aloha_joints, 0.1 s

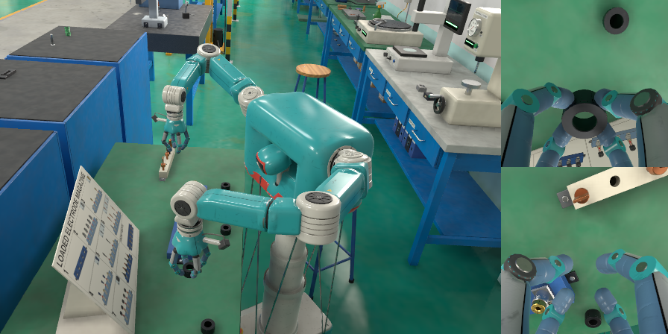R joints 65 104 -66 134 -80 76 50, 303 -394 144, -1 1 -100, -100 9 1, 31, tips 0 -22 123, 22 0 123, 0 22 123, -23 0 123. L joints 89 56 -82 89 -80 84 140, 512 238 155, 0 -1 -100, 0 100 -1, 29, tips 0 21 123, 21 0 122, 0 -22 123, -21 0 123. Torso joints 459. Base. Camera 820 982 936, -46 -73 -51, -87 50 7
[1.559, 0.981, -1.423, 1.553, -1.400, 1.461, 2.452, 0.23, 0.000, 0.021, 0.123, 0.021, 0.000, 0.122, 0.000, -0.022, 0.123, -0.021, 0.000, 0.123, 1.126, 1.821, -1.157, 2.345, -1.400, 1.328, 0.880, 0.25, 0.000, -0.022, 0.123, 0.022, 0.000, 0.123, 0.000, 0.022, 0.123, -0.023, 0.000, 0.123, 0.459, 0.000, 0.000, 0.000]

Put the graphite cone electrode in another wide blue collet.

[1.560, 0.982, -1.423, 1.555, -1.400, 1.461, 2.453, 0.11, -0.001, 0.002, 0.113, -0.003, -0.001, 0.108, -0.005, 0.005, 0.107, 0.008, -0.001, 0.106, 1.042, 1.973, -1.193, 2.249, -1.367, 1.246, 0.469, 0.25, 0.000, -0.022, 0.123, 0.022, 0.000, 0.123, 0.000, 0.022, 0.123, -0.023, 0.000, 0.123, 0.459, 0.000, 0.000, 0.000]
